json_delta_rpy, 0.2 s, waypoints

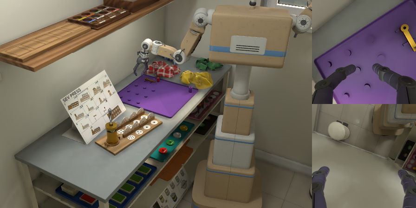R 360 -389 416, 0 0 -100, 0 100 0, 126, tips 0 -74 146, 0 74 147. L 135 705 133, 2 25 -97, 69 -71 -17, 30, tips 0 24 146, 0 -23 146. Base. Camera -2026 86 1285, 83 19 -53, 22 -97 0

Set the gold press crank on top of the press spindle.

{"right": {"position": {"x": 0.1, "y": -0.1, "z": -0.1}, "index": {"index_x": 0.0, "index_y": -0.1, "index_z": 0.0}}, "left": {"position": {"x": 57.9, "y": -17.2, "z": -6.3}, "rotation": {"roll": 1.1, "pitch": -3.8, "yaw": 8.5}, "thumb": {"thumb_x": 0.0, "thumb_y": -0.4, "thumb_z": 0.5}, "index": {"index_x": 0.0, "index_y": 0.2, "index_z": 0.2}}, "base": {"forward": -0.1, "left": 0.0, "turn_left": 0.0}}
